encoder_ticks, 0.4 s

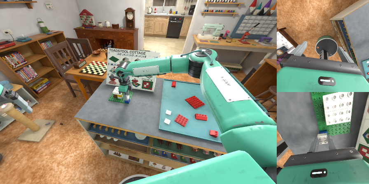R joints 96 19 -107 85 -82 76 0, 628 -42 62, -1 0 -100, 91 -42 -1, 31. L joints 112 77 -88 124 108 -107 73, 416 379 264, -1 0 -100, 39 -92 0, 110. Torso joints 624. Base. Camera 136 -16 561, 71 -16 -68, -22 -98 0
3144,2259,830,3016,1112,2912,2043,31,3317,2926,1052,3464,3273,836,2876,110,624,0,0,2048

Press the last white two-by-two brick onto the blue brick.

3136,2258,827,3014,1104,2903,2044,21,3317,2927,1052,3464,3273,836,2876,110,624,0,0,2048
